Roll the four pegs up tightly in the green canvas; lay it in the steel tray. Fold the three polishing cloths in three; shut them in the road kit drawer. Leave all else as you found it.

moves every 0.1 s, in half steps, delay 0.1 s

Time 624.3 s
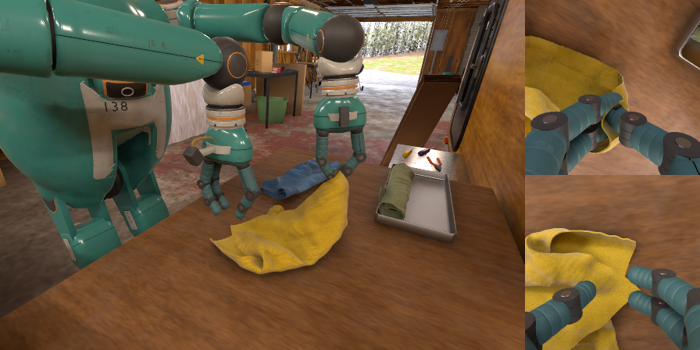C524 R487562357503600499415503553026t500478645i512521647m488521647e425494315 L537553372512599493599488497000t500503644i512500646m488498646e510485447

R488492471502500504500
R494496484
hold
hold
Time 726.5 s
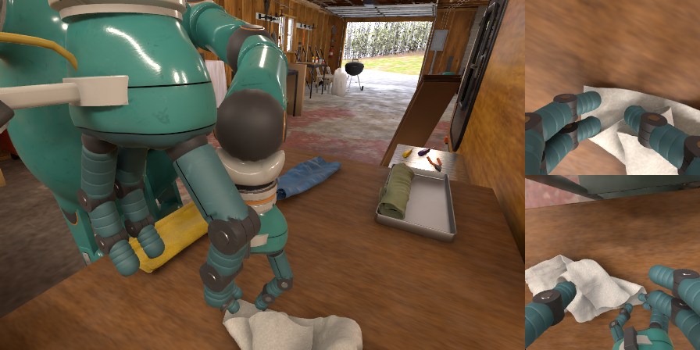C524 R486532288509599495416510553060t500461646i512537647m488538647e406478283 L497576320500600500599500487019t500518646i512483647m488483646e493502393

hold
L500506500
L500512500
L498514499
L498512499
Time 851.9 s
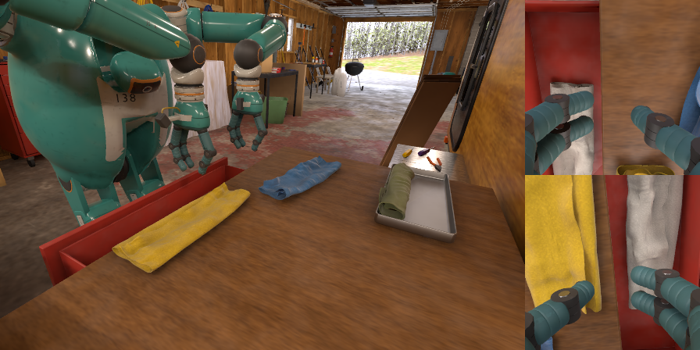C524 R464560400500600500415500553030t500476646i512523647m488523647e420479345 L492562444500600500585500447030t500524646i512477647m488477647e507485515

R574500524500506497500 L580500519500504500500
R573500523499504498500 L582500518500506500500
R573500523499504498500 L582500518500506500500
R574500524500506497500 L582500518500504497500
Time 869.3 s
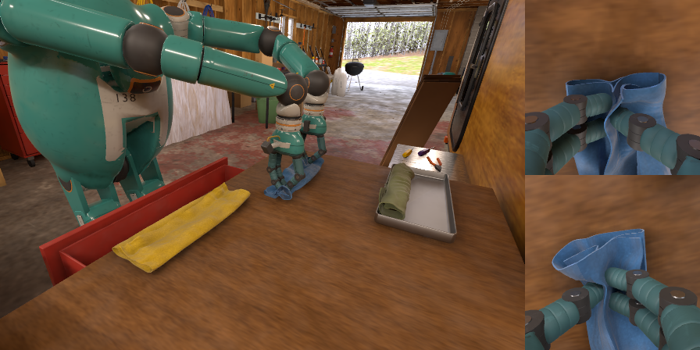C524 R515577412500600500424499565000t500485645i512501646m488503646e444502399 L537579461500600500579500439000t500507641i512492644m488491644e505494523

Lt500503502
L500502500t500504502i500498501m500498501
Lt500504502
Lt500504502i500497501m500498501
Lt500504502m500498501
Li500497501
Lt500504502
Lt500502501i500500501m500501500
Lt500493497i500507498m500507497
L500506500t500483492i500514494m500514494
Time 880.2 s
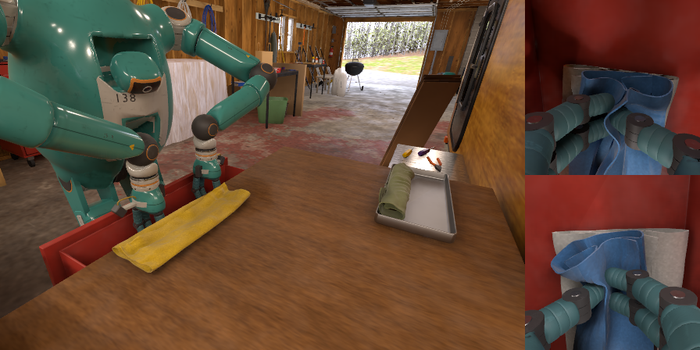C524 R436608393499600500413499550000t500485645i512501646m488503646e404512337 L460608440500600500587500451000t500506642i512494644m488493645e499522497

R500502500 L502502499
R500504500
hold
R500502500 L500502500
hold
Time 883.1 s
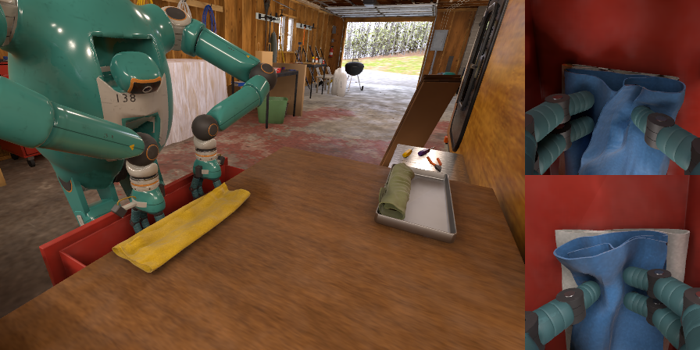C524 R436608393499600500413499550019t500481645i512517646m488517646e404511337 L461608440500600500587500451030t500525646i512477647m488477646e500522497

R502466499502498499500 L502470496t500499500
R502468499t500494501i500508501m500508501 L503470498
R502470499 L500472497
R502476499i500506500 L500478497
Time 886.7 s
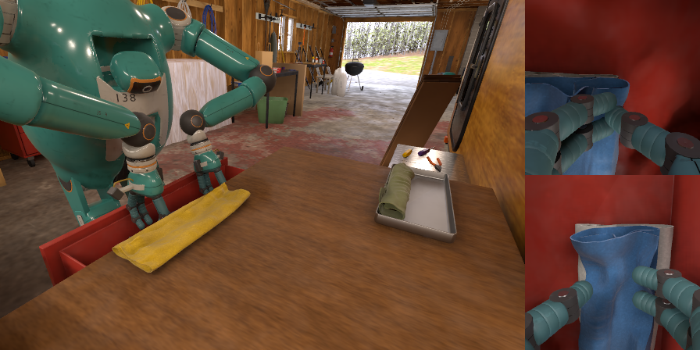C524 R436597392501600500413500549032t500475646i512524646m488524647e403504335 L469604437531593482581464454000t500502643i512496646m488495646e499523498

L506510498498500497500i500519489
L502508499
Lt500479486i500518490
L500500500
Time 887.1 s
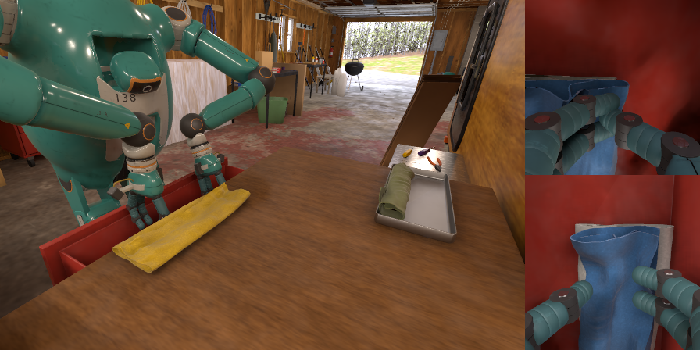C524 R436597392501600500413500549032t500475646i512524646m488524647e403504335 L470605437533593481581462455000t500498642i512498645m488497645e498524498

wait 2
L500504500
L500508500
L498510501
L497508502501500502500e501498494
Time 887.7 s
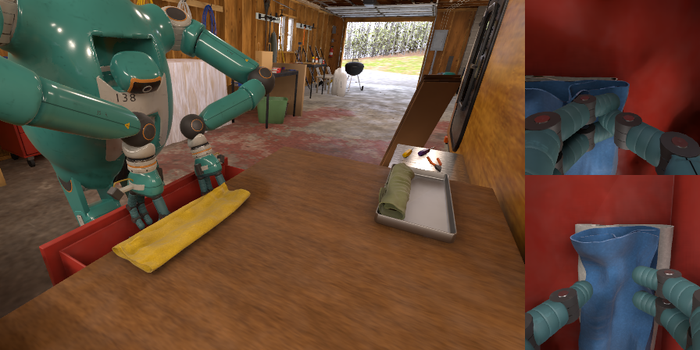C524 R436597392501600500413500549032t500475646i512524646m488524647e403504335 L470606437533593481581462455000t500498642i512498645m488497645e498525498

L495504504502500503500
L494500502504500505500
L492498503505500506500
L492498506504500509500
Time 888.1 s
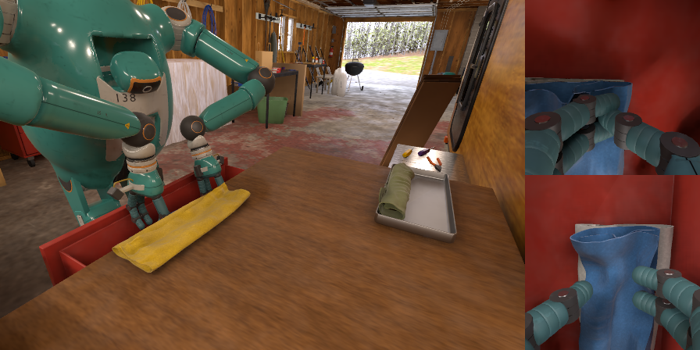C524 R436597392501600500413500549032t500475646i512524646m488524647e403504335 L469607437531594483581465454000t500498642i512498645m488497645e498525498

L492498506504500509500
L491500504503500508500
L491500504503500508500
L492498506506500508500
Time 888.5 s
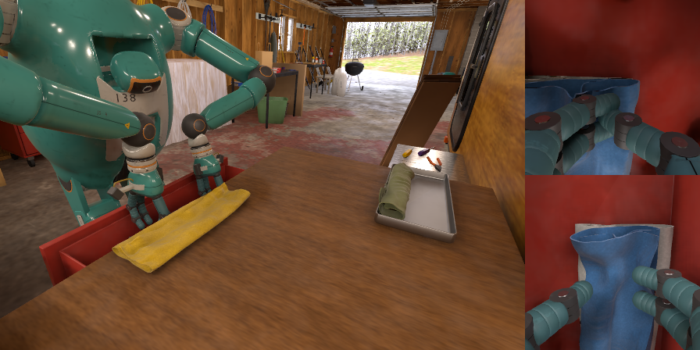C524 R436597392501600500413500549032t500475646i512524646m488524647e403504335 L467607438526596486583471453000t500498642i512498645m488497644e499524498

L492496506506500508500
L492496506504500509500
L494498505503500508500
L497498502504500505500
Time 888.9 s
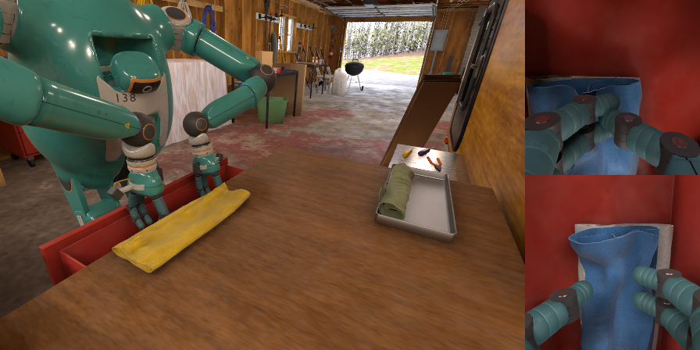C524 R436597392501600500413500549032t500475646i512524646m488524647e403504335 L465606440519598489585478452000t500498642i512498645m488497644e499523498

L498500501
hold
hold
L498498501501500502500
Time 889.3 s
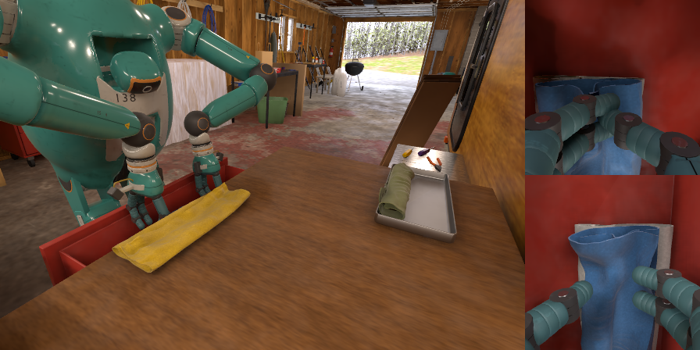C524 R436597392501600500413500549032t500475646i512524646m488524647e403504335 L464606440517598491585481452000t500498642i512498645m488497644e499522498

L497494502502500506500
L498492504504500509500
L496494505506500511500
L495496506507500512500
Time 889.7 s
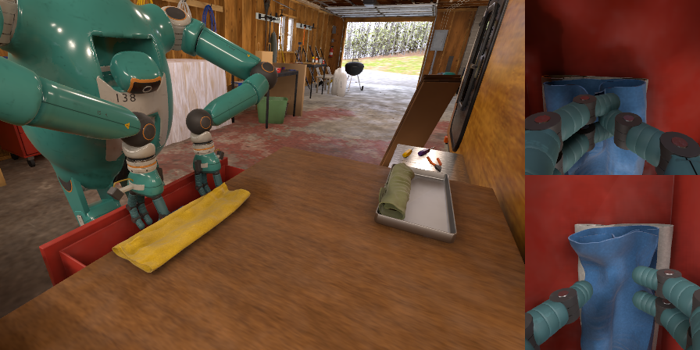C524 R436597392501600500413500549032t500475646i512524646m488524647e403504335 L463605441512599493586486451000t500498642i512498645m488497644e500521499

L493498508508500514500
L495500506508500514500
L495500504506500511500e505490496
L494502502504500509500
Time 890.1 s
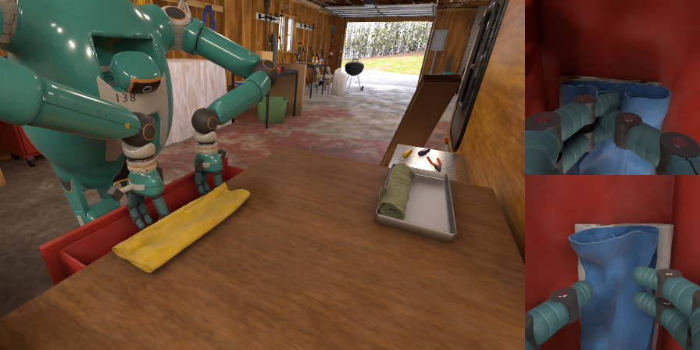C524 R436597392501600500413500549032t500475646i512524646m488524647e403504335 L462605443503600499587497451000t500498642i512498645m488497644e501519500

L497506502503500508500
L498510501503500508500
L498512501504500505500
L498512501502500503500
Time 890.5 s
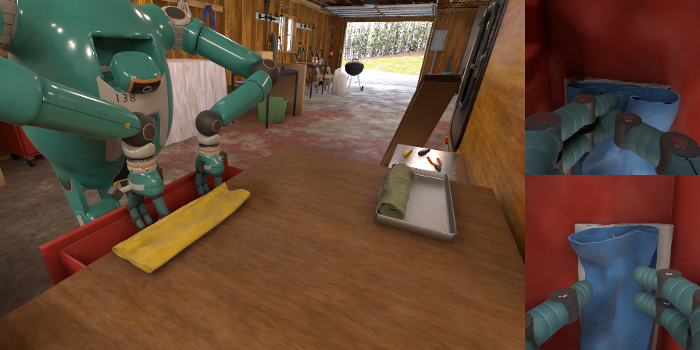C524 R436597392501600500413501549032t500475646i512524646m488524647e403504335 L461606443497600501587503451000t500498642i512498645m488497644e501519499

L498508501
hold
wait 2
L500502500
hold
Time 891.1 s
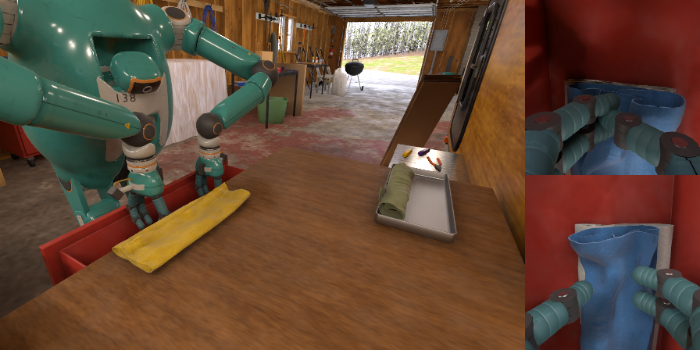C524 R436597392501600500413501549032t500475646i512524646m488524647e403504335 L461608443496600502587505451000t500498642i512498645m488497644e501520499

hold
hold
L500502500
hold
hold
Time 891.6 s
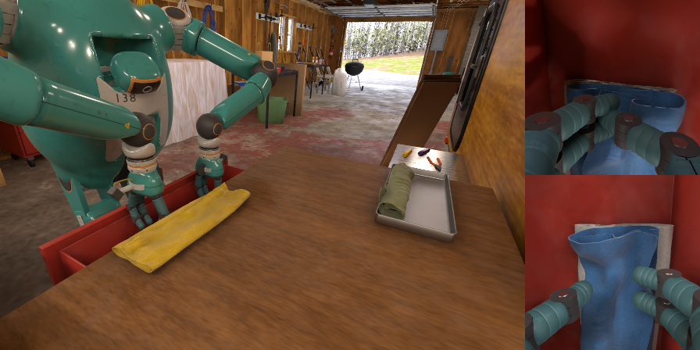C524 R436597392501600500413500549032t500475646i512524646m488524647e403504335 L461608443496600502587505451000t500498642i512498645m488497644e501520499

hold
L500502500
hold
L500502500
hold
L500502500
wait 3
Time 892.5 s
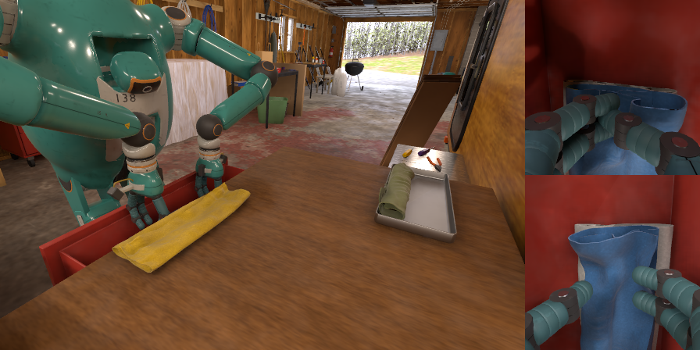C524 R436597392501600500413500549032t500475646i512524646m488524647e403504335 L461609443496600502587505451000t500498642i512498645m488498644e500520499

Ri500499500m500499500 L500498500
R500494500 L500486500498500497500t500484489i500515492m500515492
R500486500 L500472497497500492500t500495497i500506497m500506497
R500484500 L502464493497500492500t500516502i500489501m500489501
R500486500 L503464490t500520503i500483502m500482502
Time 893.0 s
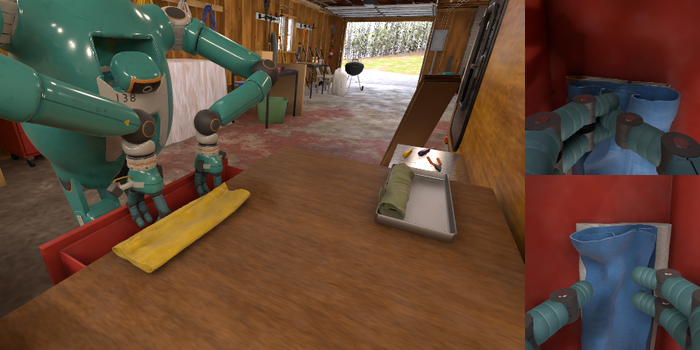C524 R436596393501600500413501549032t500475646i512523646m488524647e403503335 L461606443498600501587502451000t500499642i512497645m488497645e501519499

R500486500 L502464489t500521503i500482502m500481502
R500486500t500501500 L501464484t500515502i500487501
R500484500 L501464484
R500480500498500501500 L499464486m500498500
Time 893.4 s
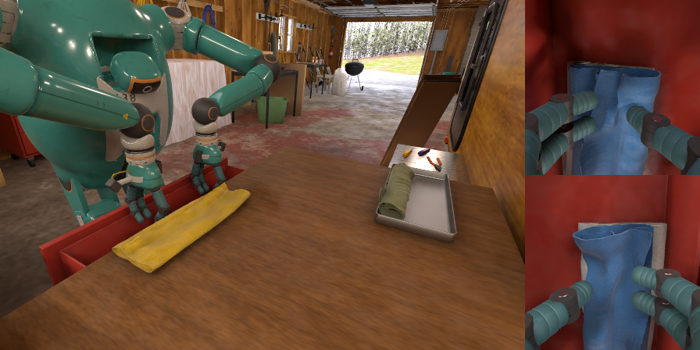C524 R436592392501600500413500549031t500475646i512523646m488523647e403501334 L461597440500600500587500451026t500522645i512479647m488478647e502515498

R500478500 L497464490e506476488
R499480498500500503500 L497468492e506476488
R500488497 L499482496
hold
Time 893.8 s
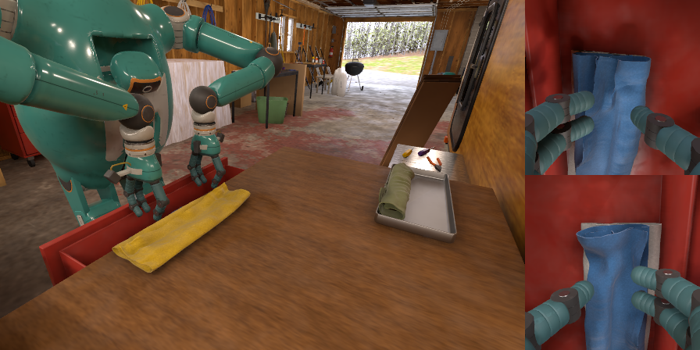C524 R436588392500600500413500549030t500476646i512523646m488523647e403498334 L461589438500600500587500451030t500524645i512477647m488477647e504510495

hold
R501476494 L499476496
R500452490 L497450490
R498436484 L497436482
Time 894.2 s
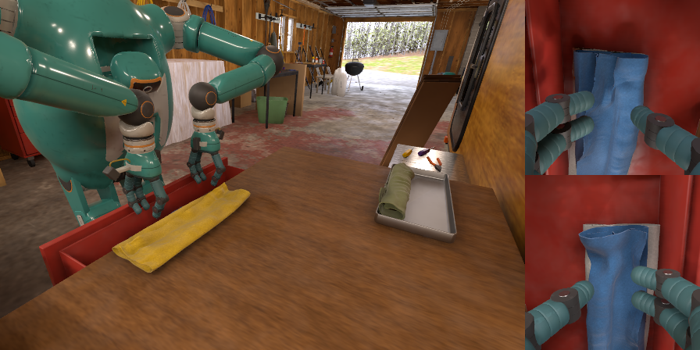C524 R436584391499600500413500549030t500476646i512523646m488523647e403496333 L461586437500600500587500451030t500524645i512477647m488477647e504509495

R497434480 L499434478
R502442473 L501440472500502500500
R506452465 L505452466
R512460456500502500500 L513460455
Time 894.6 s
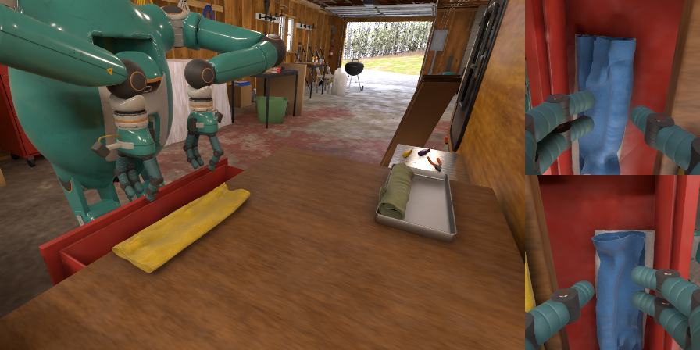C524 R436572387500600500413500549030t500476646i512523646m488523647e398486330 L461574433500600500587500450030t500524645i512477647m488477647e505501491

R520464447 L520464444500502500500
R524472442500502500500 L524470439
R527480439 L527480439500502500500e491480462
R528490438 L533490437
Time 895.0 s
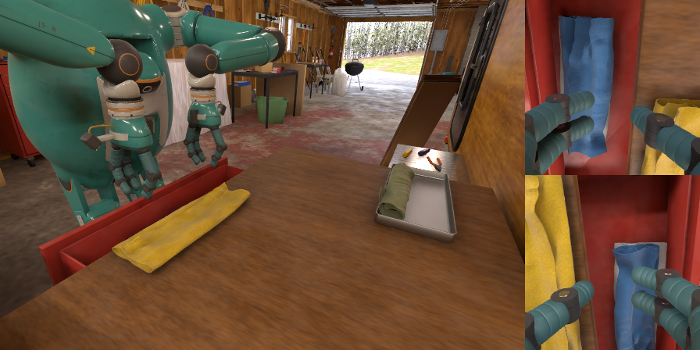C524 R440564375500600500414500550030t500476646i512523646m488523647e390479327 L465565420500600500586500449030t500524645i512477647m488477647e504497483

R533500437 L535500438
R537508436 L537506436
R540510437 L537508436
R534510446e508502501 L533508447
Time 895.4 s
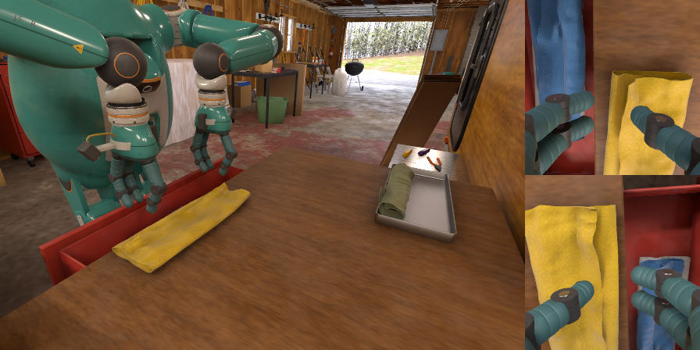C524 R448564361499600500414499550030t500476646i512523646m488523647e387479326 L473565406500600501586501449030t500524645i512477647m488477647e501496475

R525508461 L525508461
R514504479 L514504479
R505500494
L500500500
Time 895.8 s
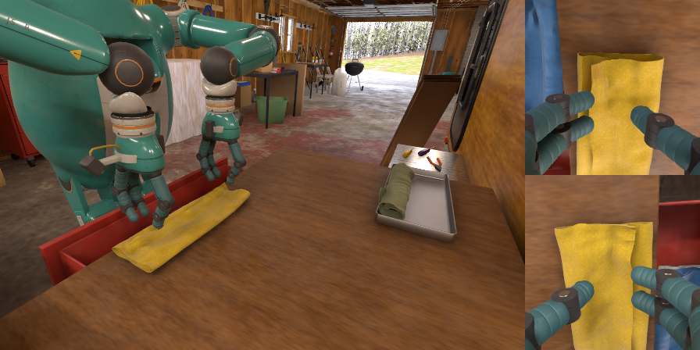C524 R453565354500600500414500550030t500476646i512523646m488523647e389479327 L478567399500600500586500449030t500524645i512477647m488477647e499497469

hold
R500502500 L503502500
R505506496 L506508498
R510512493500502500500 L511514494
R512520493 L512520493
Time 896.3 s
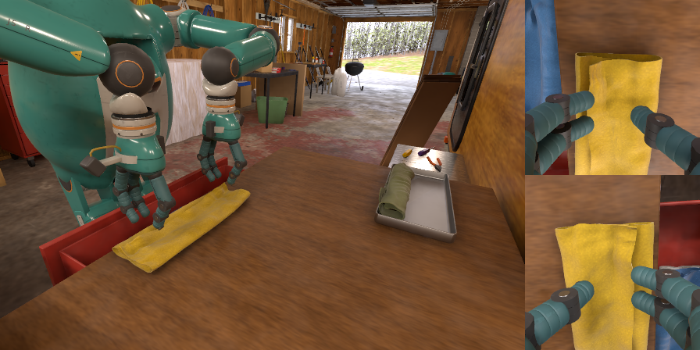C524 R453566353500600500414500550030t500476646i512523646m488523647e389480327 L478567398500600500586500449030t500524645i512477647m488477647e499497469

R512524493 L514522492
R508524494 L508524494
R503524498 L503524498
R500526500 L498524501
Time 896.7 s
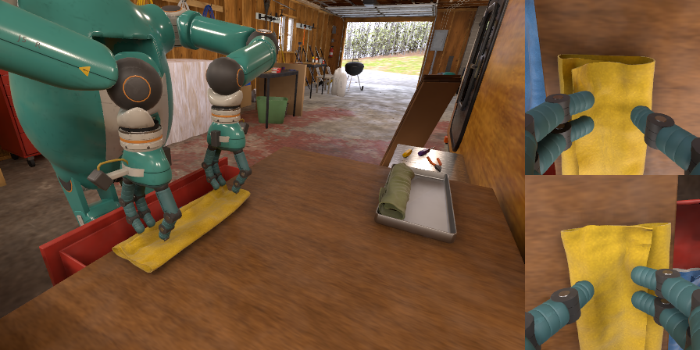C524 R455570352499600500414499551030t500476646i512523646m488523647e391483327 L481572397500600500586500449030t500524645i512477647m488477647e498499468

R496524501 L497524502
R494522502 L497524502
R497520502 L497520502
R498512501 L497512500
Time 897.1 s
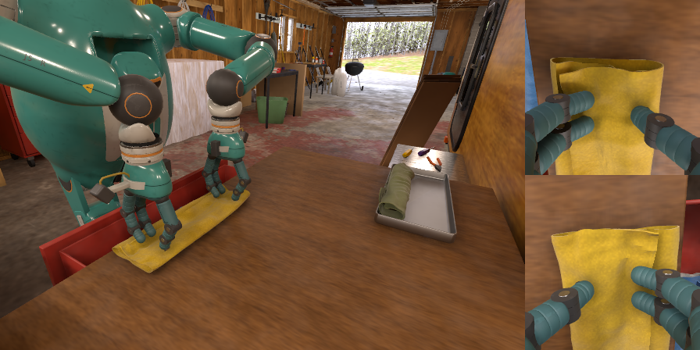C524 R455575352500600500414500551030t500476646i512523646m488523647e392486327 L480577397500600500586500449030t500524645i512477647m488477647e497502468

hold
L500500500
hold
hold
R500504500 L500502500
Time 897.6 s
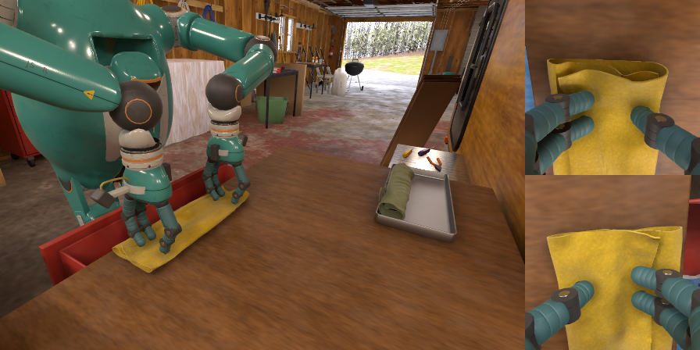C524 R455577352500600500414500551030t500476646i512523646m488523647e392487327 L480579397500600500586500449030t500524645i512477647m488477647e497503468

R500508500 L500506500
R500508500 L500508500
R500510500 L500508500
hold
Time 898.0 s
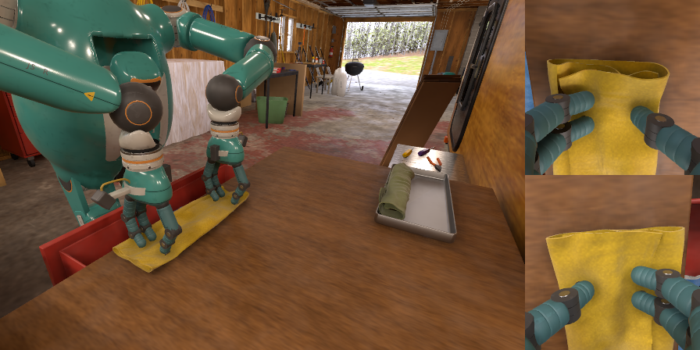C524 R455578352500600500414500551030t500476646i512523646m488523647e392487327 L480579397500600500586500449029t500524645i512477646m488477646e497504468

Rm500499500
hold
R498508501t500499500 Lt500501500
Li500499501
R500506500 Lm500499501
hold
Rt500503500i500496500m500496500 L502504499t500497501i500503501m500503501
Rt500504500m500495500 Lt500496500i500504500m500505500
Rt500504500i500496500 Lt500495500i500505500m500505500
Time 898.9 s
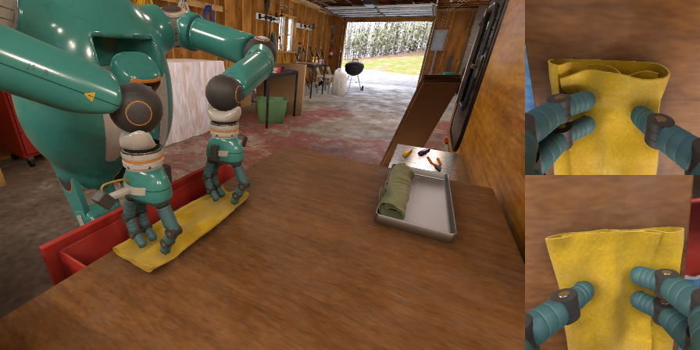C524 R455578352500600500414500551028t500477645i512521646m488521646e392487327 L480579397500600500586500449028t500523646i512479647m488479647e497504468

Rt500504500i500496500m500495500 Lt500495500i500505500m500506500
Rt500504500i500496500m500495500 L501506502t500495500i500505500m500505500
Rt500504500i500496500m500495500 Lt500495500i500505500m500505500
R497508500t500504500i500496500m500495500 Lt500495500i500505500m500506500
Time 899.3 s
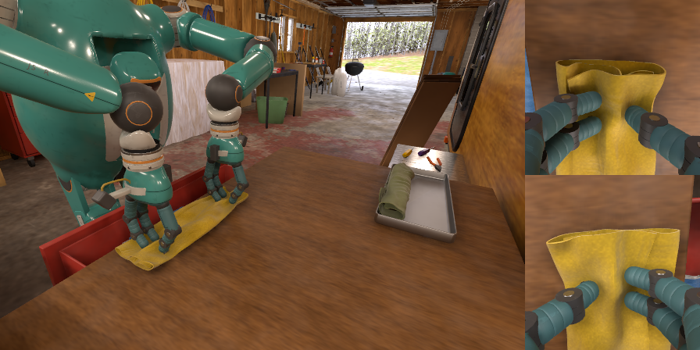C524 R455578352500600500414500551021t500480645i512518646m488517646e392487327 L480579397500600500586500449019t500519646i512483647m488484647e497504468

Rt500504500i500496500m500495500 L500508500t500495500i500505500m500506500
Rt500505500i500495500m500495500 Lt500494500i500505500m500506500
Rm500495500 Lt500494500i500505500m500506500
Rt500505500i500495500m500494500 Lt500499500i500505500m500507500
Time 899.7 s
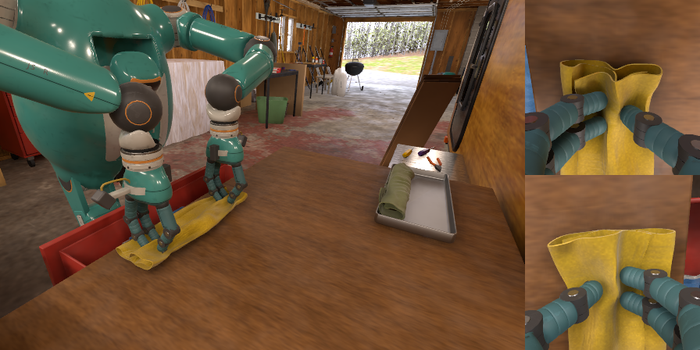C524 R455578352500600500414500551014t500483645i512514646m488514647e392487327 L480579397500600500586500449010t500515646i512488647m488488647e497504468

R499510498t500501500i500495500m500494500 Lt500500499i500506500m500502499
Ri500495500m500494500 Li500506500
R500508497t500499500i500495500m500499500 L503508500i500507499
R500508497i500495500 Li500502499m500501499
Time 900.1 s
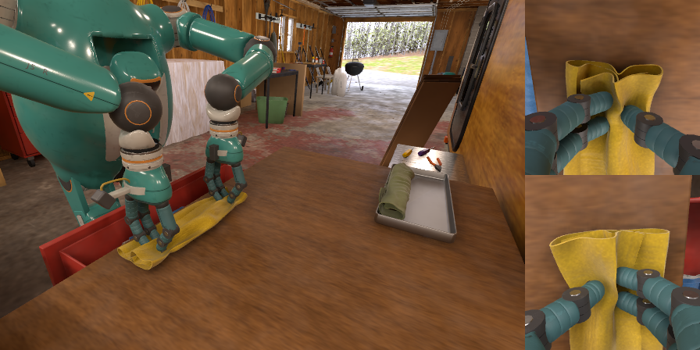C524 R455578353500600500414500551008t500485646i512509647m488509647e392487327 L480579397500600500586500449007t500516646i512492647m488490647e497504468

Ri500495500 Lt500488495i500509496m500509496
Ri500495500 Lt500477489i500516491m500517492
Ri500494500 L503506500t500471484i500521488m500523489
Rt500511496i500492496m500491496
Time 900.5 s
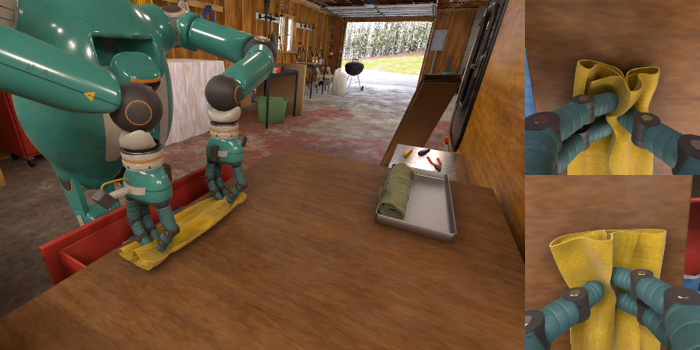C524 R455578353500600500414500551005t500485645i512504647m488509647e392487327 L480579397500600500586500449000t500511644i512497645m488495644e497504468

Rt500522490i500485491m500483492 L503506500m500518491
Rt500529484i500480487m500478488 L503508500
Rt500525485m500483491 L501508502
hold
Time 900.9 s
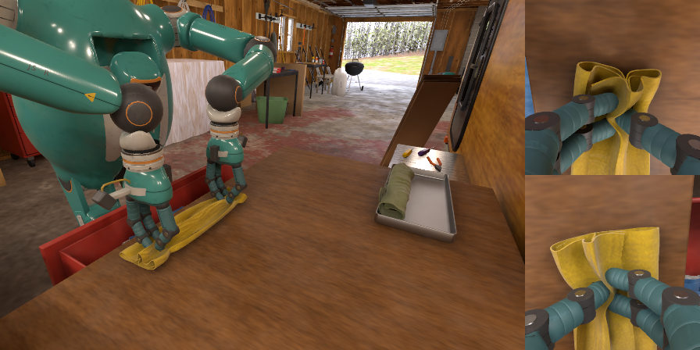C524 R455578353500600500414500551000t500490644i512502646m488502644e392487327 L480579397500600500586500449000t500510644i512497645m488496644e497504468

R499508498
hold
R499510498 L501510502
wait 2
R499502498 L502502503
R498494497 L502494503
R498484497 L502484503
